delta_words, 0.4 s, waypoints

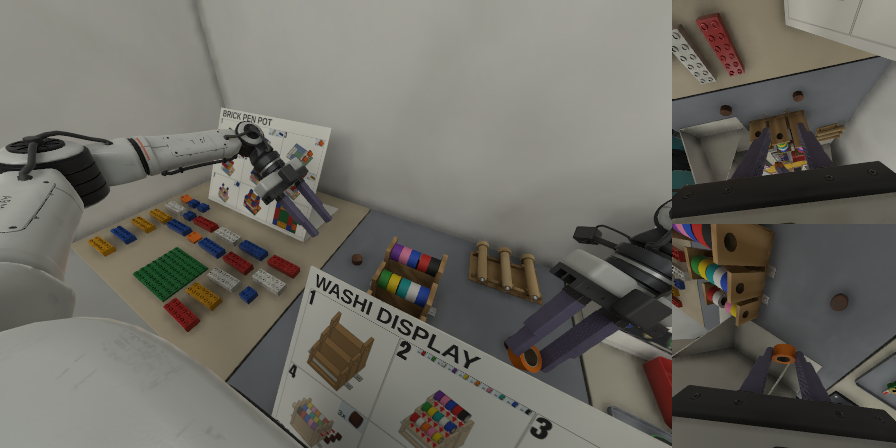R 309 383 146, -49 84 -23, 85 42 -31, 41. L -41 360 439, 63 72 -31, 52 -9 85, 50. Base. Camera 515, 0 63 77, 100 0 0

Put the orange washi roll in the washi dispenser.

R left 68 up 28 away 32 tipaway 27 ccw 19 tipleft 4 close 4 L right 0 tipaway 0 B500500500
